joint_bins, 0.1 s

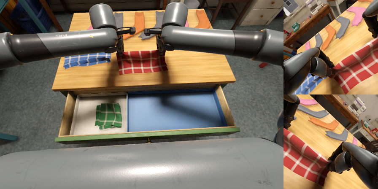R joints 63 59 -73 113 51 -72 73, 582 -121 190, -17 -2 -98, 99 -1 -17, 0, tips 15 37 124, 24 49 124, 6 49 124, -14 43 56. L joints 68 54 -77 111 52 -70 79, 584 69 195, -16 -4 -99, -99 0 16, 0, tips 17 -39 124, 24 -52 125, 6 -48 125, -14 -43 56. Torso joints 594. Base. Head -3 63. Camera 113 -4 663, 45 -3 -89, -6 -100 0

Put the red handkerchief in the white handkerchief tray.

129 124 128 121 131 128 126 0 128 128 128 128 128 128 128 128 128 128 128 128 128 125 128 121 131 129 124 0 128 128 128 128 128 128 128 128 128 128 128 128 128 128 128 128 128 128
